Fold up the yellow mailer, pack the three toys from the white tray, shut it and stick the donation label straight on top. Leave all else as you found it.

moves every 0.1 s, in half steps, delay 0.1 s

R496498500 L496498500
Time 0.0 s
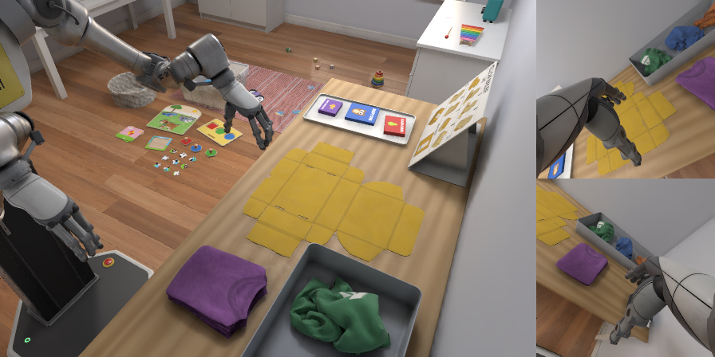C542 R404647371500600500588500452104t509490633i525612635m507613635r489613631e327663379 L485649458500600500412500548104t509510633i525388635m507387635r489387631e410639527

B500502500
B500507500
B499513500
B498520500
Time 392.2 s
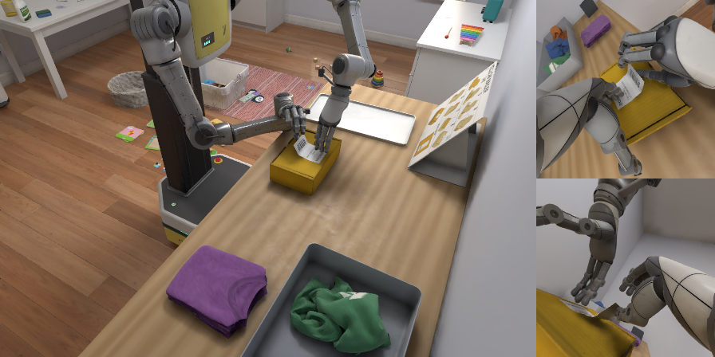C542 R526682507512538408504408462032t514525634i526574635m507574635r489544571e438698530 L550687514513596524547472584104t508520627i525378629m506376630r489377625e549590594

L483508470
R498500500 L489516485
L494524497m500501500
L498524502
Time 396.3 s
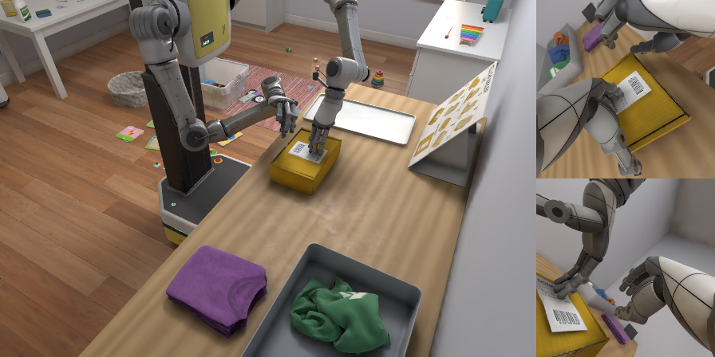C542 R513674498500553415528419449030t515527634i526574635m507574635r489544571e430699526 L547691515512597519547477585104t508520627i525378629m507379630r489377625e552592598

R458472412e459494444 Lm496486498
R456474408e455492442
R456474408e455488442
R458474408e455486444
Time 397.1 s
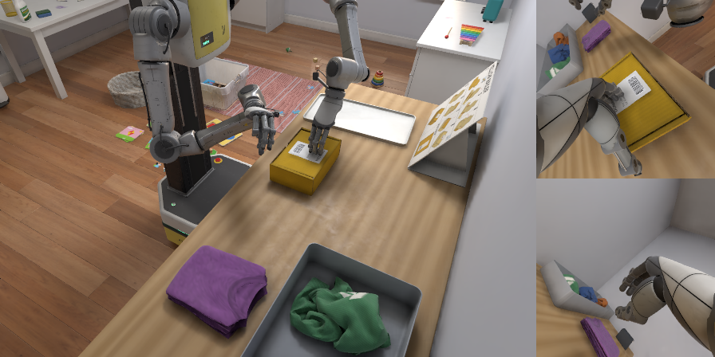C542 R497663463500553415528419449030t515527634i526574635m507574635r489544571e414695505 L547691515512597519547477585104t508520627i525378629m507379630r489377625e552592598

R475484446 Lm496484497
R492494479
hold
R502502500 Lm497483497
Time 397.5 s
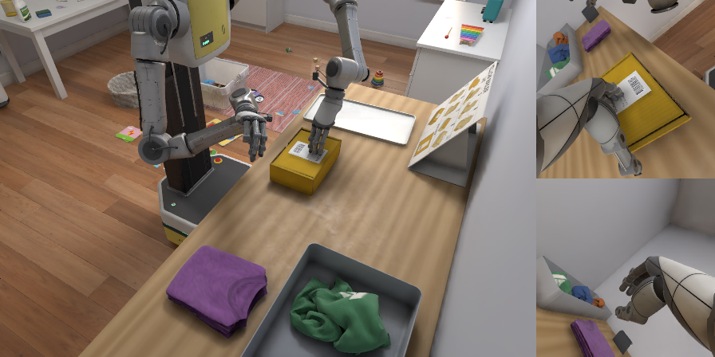C542 R492660453500553415528419449030t515527634i526574635m507574635r489544571e408692499 L547691515512597519547477585104t508520627i525378629m506379630r489377625e552592598

Lm496483496
hold
R500502498
R500504498
Lm497484497
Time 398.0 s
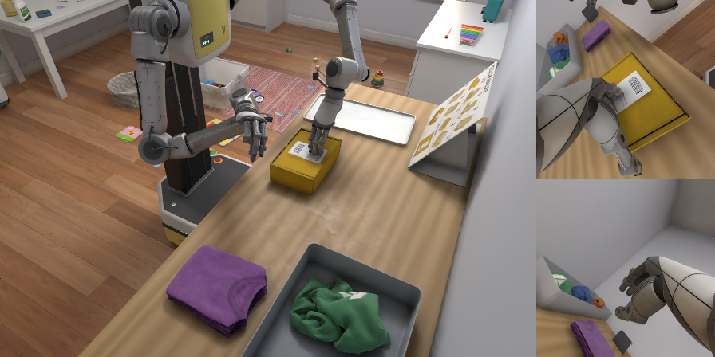C542 R492660453500553415528419449030t515527634i526574635m507574635r489544571e407692499 L547691515512597519547477585104t508520627i525378629m506377629r489377625e552592598

hold
Lm498486498
hold
Rt499497500i500504500m500503500 L496508502m498488498
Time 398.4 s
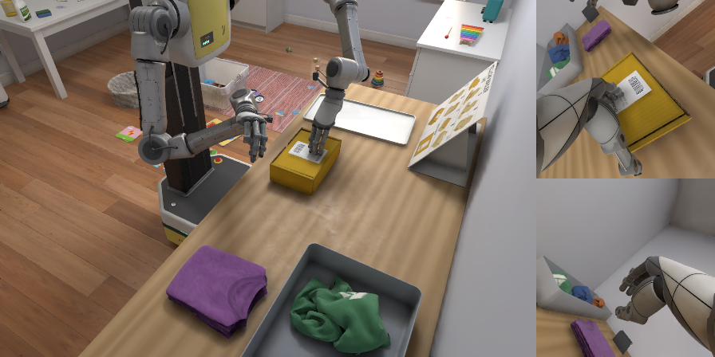C542 R492661453500553415528419449030t515527634i526574635m507574635r489544571e407692499 L547691515512597519547477585104t508520627i525378629m506375629r489377625e552592598

Rt499493500i500507500m500507500 L494488503
Rt498490499i500510500m500510500 L477478512m499492499
Rt498489499i500511500m500511500 L449478528m501504501
Rt498489500i500511500m500511500 L436488539m502512503
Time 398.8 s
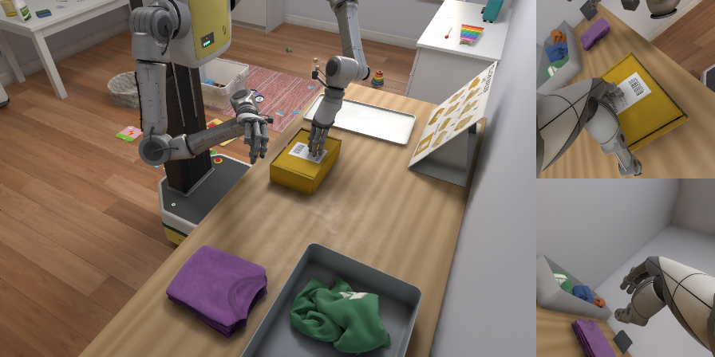C542 R493661452499553415528419449046t514520634i526582635m507582635r489544571e407692499 L544688516513596523547474584104t508520627i525378629m504363627r489377625e550585597

Rt498489500i500511500m500511500 L445500535m503512502
Rt498489500i500511500m500511500 L468512521m502508501
Rt498489500i500511500m500511500 L487520509
Rt498489500i500511500m500511500 L496524504
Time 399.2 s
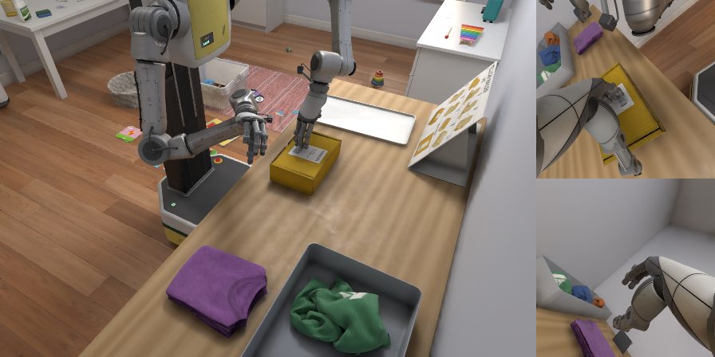C542 R492661453500553415528419449070t512508634i526594635m507594635r489544571e407692499 L535688522514596524546472584104t508520627i525378629m506376629r489377625e549581597

Rt498489500i500510500m500511500 L498524502
Rt498489499i500511499m500511500 L499524506
Ri500507500m500508500 L501522506
Ri500504500 L501508508m500497502
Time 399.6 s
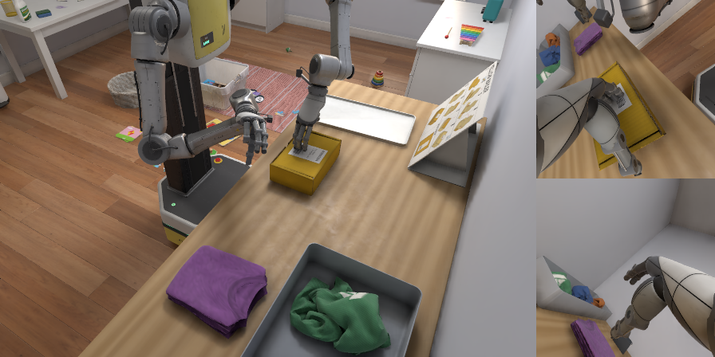C542 R492661453500553415528419449098t509494634i526608635m507608635r489544571e407692499 L534691521513597522546475585104t508520627i525378629m507380628r489377625e550583598

L503484510
L508474519m500497502
L513480533
L513498537m500501500
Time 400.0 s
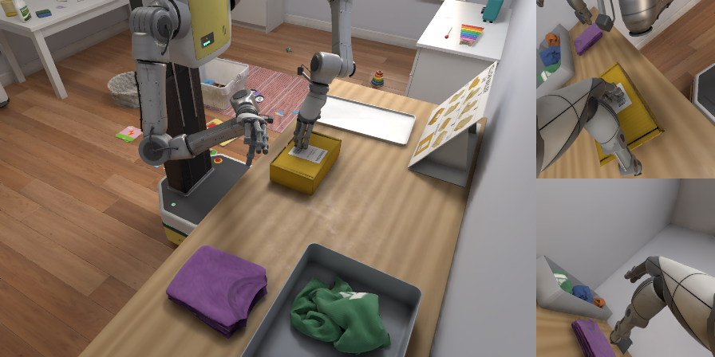C542 R493661452500553415528419449104t509490633i526611635m507613635r489544571e407692499 L536688524513596523546473584104t508520627i525378629m506376630r489377625e551580600

L508516525
L503524508
L500528502
L500526504
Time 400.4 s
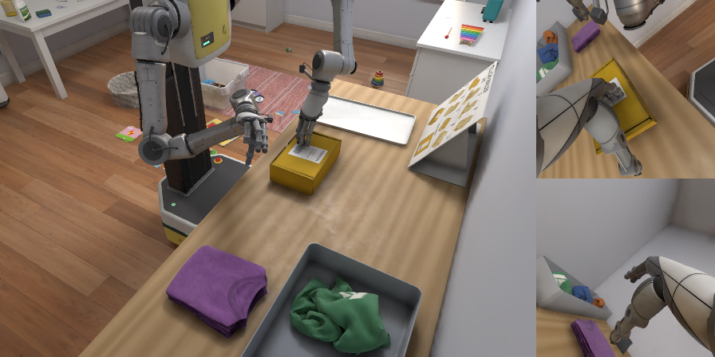C542 R493661453500553415528419449104t509490633i526611635m507613635r489544571e407692499 L537690528513596524547473584104t508520627i525378629m507378629r489377625e552581602

hold
L504508504m499496502
L506484503m499495502
L519474494
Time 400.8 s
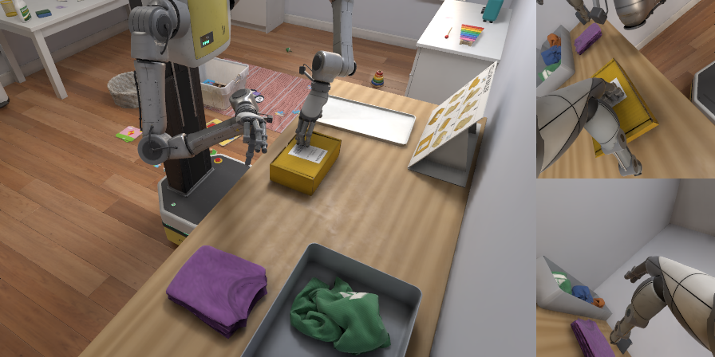C542 R492661453500553415528419449104t509490633i526611635m507613635r489544571e407692499 L537691527512597521547476585104t508520627i525378629m507379628r489377625e553583603

L538478479
L540494477m500501500
L525512488m500502500
L508524499
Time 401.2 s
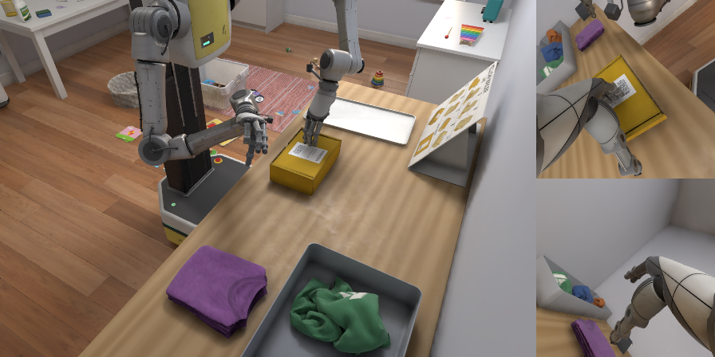C542 R493661453500553415528419449104t509490633i526611635m507613635r489544571e407692499 L543688524513596524547473584104t508520627i525378629m506375630r489377625e552583602

L502528502
L499526506
L501524508
L502510504
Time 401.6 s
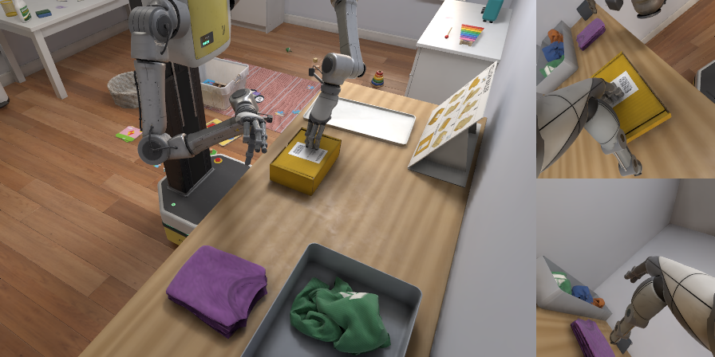C542 R492661453500553415528419449104t509490633i526611635m507613635r489544571e407692499 L544691523513597521547475585104t508520627i525378629m507379628r489377625e553587602

L498486502m500497502
L487476483
L470476453
L465492447m500501500
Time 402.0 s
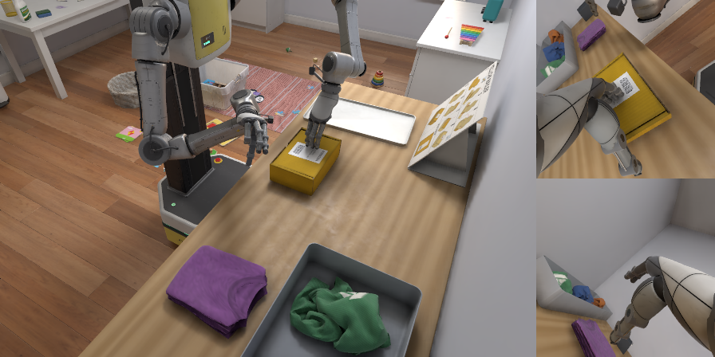C542 R493661453499553415528419449104t509490633i526611635m507613635r489544571e407692499 L544689522513597523547474585104t508520627i525378629m507377630r489377625e552585601

L473510460
L488524481
L496530496
L499528506
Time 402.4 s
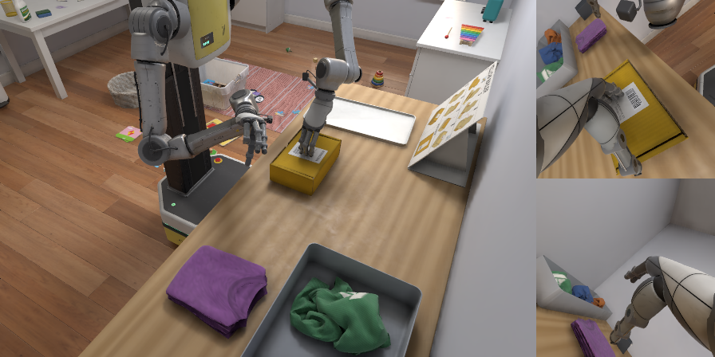C542 R492661453500553415528419449104t509490633i526611635m507613635r489544571e407692499 L539690512513596525546472584104t508520627i525378629m507378629r489377625e547587592

L501524508m499497501
L499510508m499496501
L495486510m499495502
L480476516
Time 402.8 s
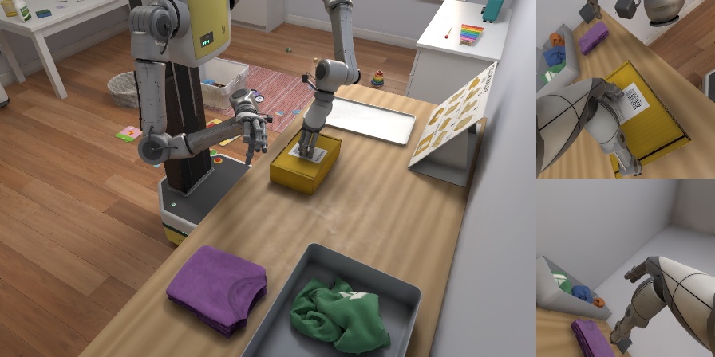C542 R492661453500553415528419449104t509490633i526611635m507613635r489544571e407692499 L538691512513597521547476585104t508520627i525378629m507380629r489377625e548589593

L460480527
L455496530m500501500
L472512520
L491524507m501502500
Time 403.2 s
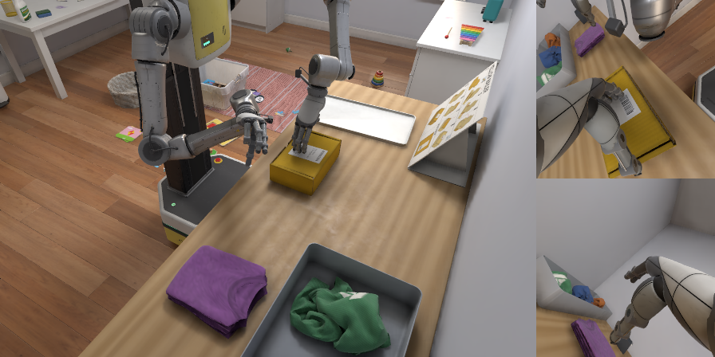C542 R492661453500553415528419449104t509490633i526611635m507613635r489544571e407692499 L532688516514596524546473584104t508520627i525378629m506375630r489377625e547582593

L500528502
L500526504
L499524506m499498501
L501508508
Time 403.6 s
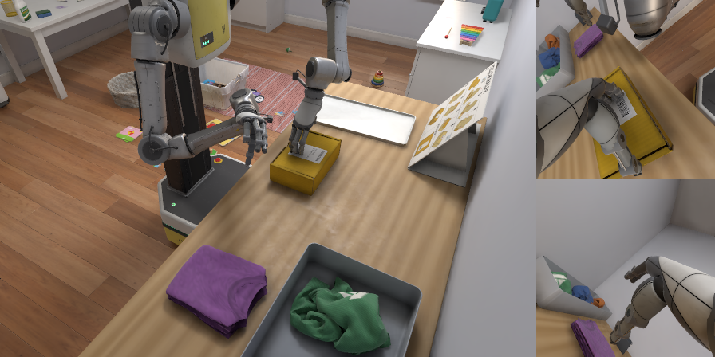C542 R492661453500553415528419449104t509490633i526611635m507613635r489544571e407692499 L531691516513597521547475585104t508520627i525378629m507380628r489377625e547585593

L503484508m499496502
L503464508
L503450512
L504450518m500501500
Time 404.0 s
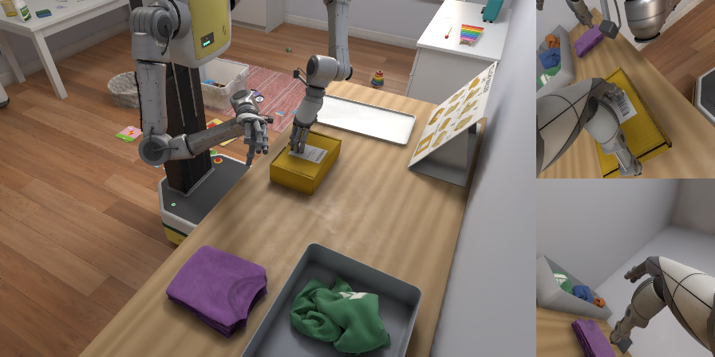C542 R493661452499553415528419449104t509490633i526611635m507613635r489544571e407692499 L531688517513596523547474584104t508520627i525378629m506376630r489377625e547581594

L506456521
L507466515
hold
hold
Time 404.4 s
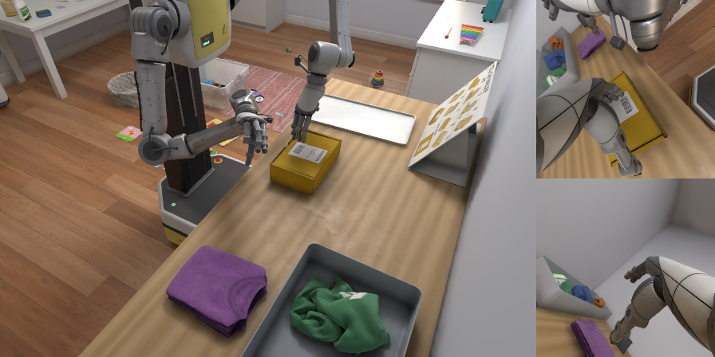C542 R493661453500553415528419449104t509490633i526611635m507613635r489544571e407692499 L533679520513596524546473584104t508520627i525378629m506377630r489377625e547574597

L500498502
hold
hold
hold
R499496506
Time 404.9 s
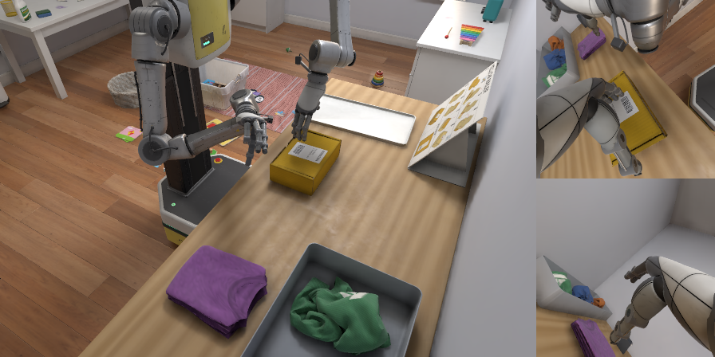C542 R493661453500553415528419449104t509490633i526611635m507613635r489544571e407692499 L533679520513596524546472584104t508520627i525378629m506377630r489377625e547573597

R499494508 L498498504
hold
hold
hold
L503468532500494500500t500502499i500498498m500498498r500498499
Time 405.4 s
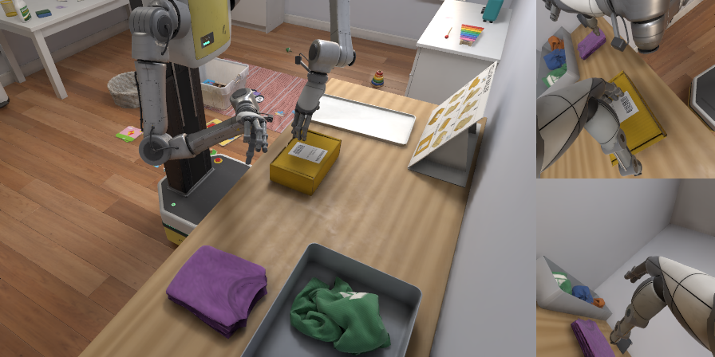C542 R493660453500553415528419449104t509490633i526611635m507613635r489544571e408692499 L533679520513596524546472584104t508520627i525378629m506377630r489377625e547573597

L508440563500490500500t499506498i500494495m500494495r500494496
L513434585498488500500t499509497i500491493m500491493r500491494
L518450596500488500500t499512492i500489491m500489491r500489491
L521464600502488500500t499513491i500489491m500489491r500489491
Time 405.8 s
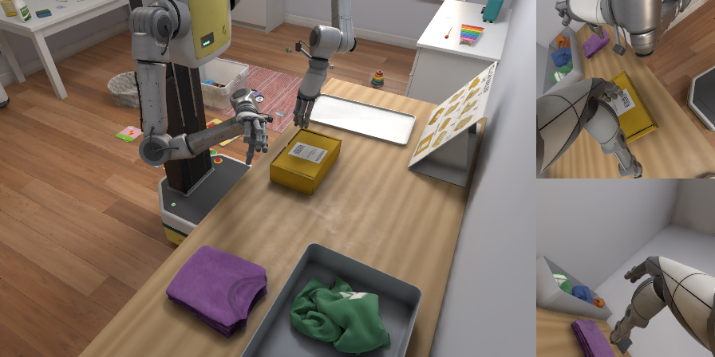C542 R492660454500553415528419449104t509490633i526611635m507613635r489544571e408692499 L535668533512596524540473587104t507525626i525371624m506370624r489370621e549559612

L523470600502486500500t499514489i500489490m500489490r500490490
L523470602502486500500t499515489i500492492m500492492r500492492
R498496502 L523470604502486502500i500495495
R498496504 L525470607502488502500
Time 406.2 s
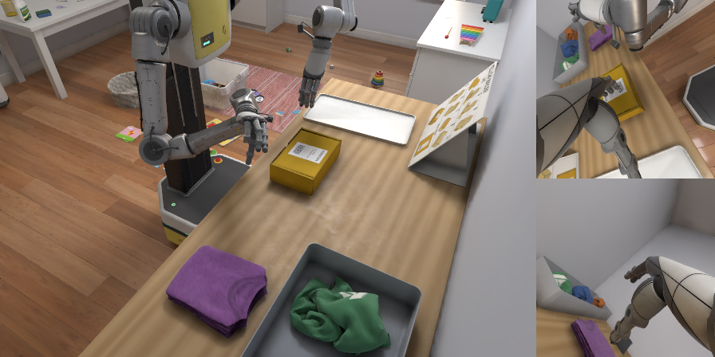C542 R493661453500553415528419449104t509490633i526611635m507613635r489544571e407692499 L539663551510596525533473590104t506537617i525360614m506359614r489359610e549552626

L525472605502488500500t500501499e499480602
L523472604502486500500e498490608
L522472596502488500500e496498608
L512482563502492500500e496502568
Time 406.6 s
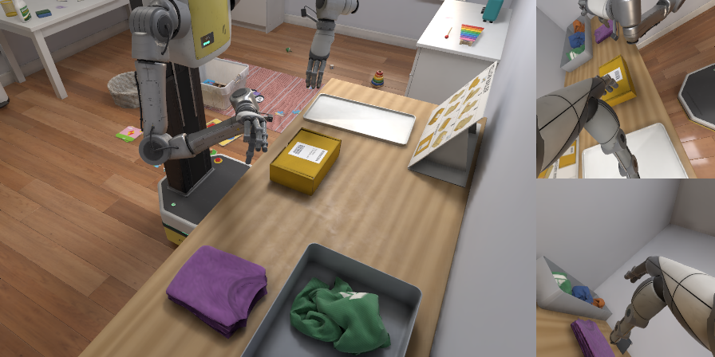C542 R493660454500553415528419449104t509490633i526611635m507613635r489544571e407692499 L544656575507596526523473594104t506539615i525358612m506357612r489357608e548547654

L504494524
hold
hold
hold
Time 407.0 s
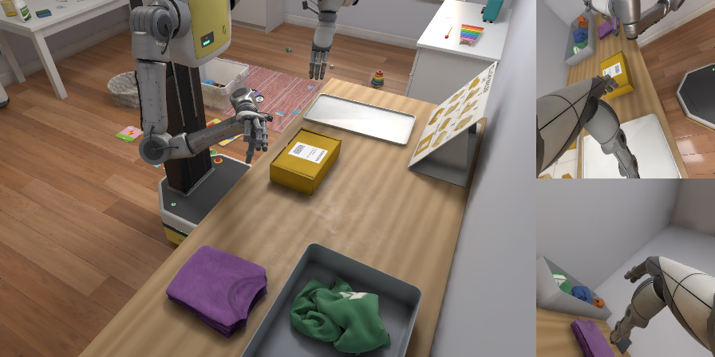C542 R493660454500553415528419449104t509490633i526611635m507613635r489544571e408692499 L545655580506596526521473594104t506539615i525358612m506357612r489357608e548547658

hold
hold
hold
hold
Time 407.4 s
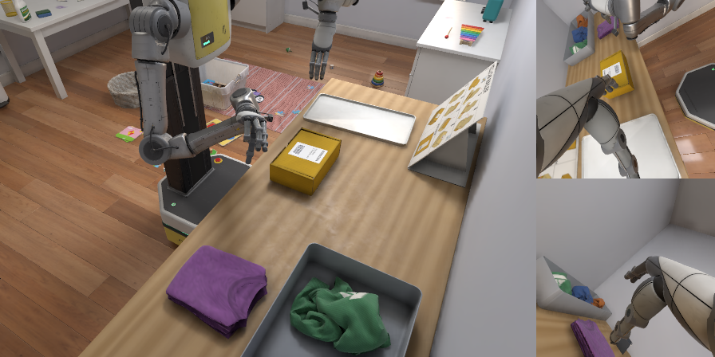C542 R493660454500553415528419449104t509490633i526611635m507613635r489544571e408692499 L545655580506596527521473594104t506539615i525358612m506357612r489357608e548547657

hold
hold
hold
hold
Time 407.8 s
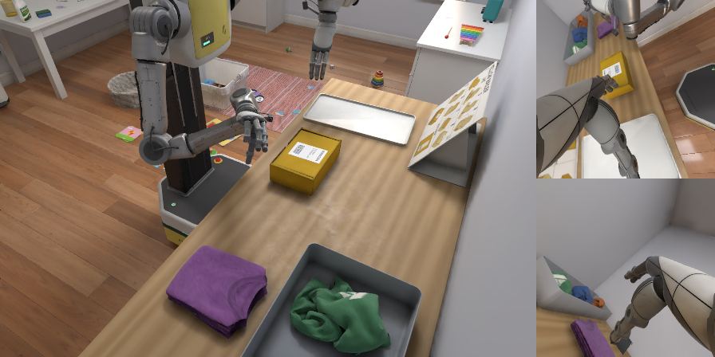C542 R493660454500553415528419449104t509490633i526611635m507613635r489544571e408692499 L545655580506596527521473594104t506539615i525358612m506357612r489357608e548547657

hold
hold
hold
hold
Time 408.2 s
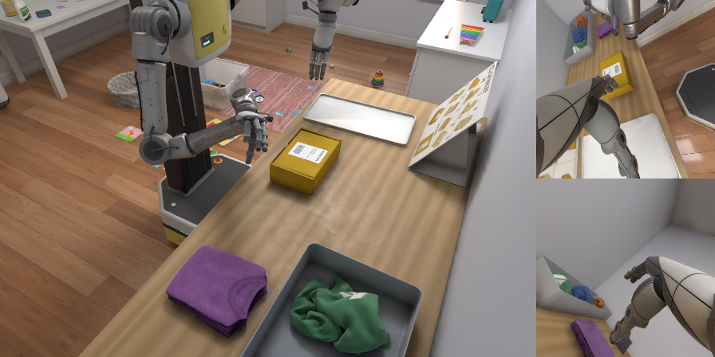C542 R493660454500553415528419449104t509490633i526611635m507613635r489544571e408692499 L545655580506596527521473594104t506539615i525358612m506357612r489357608e548547657

done
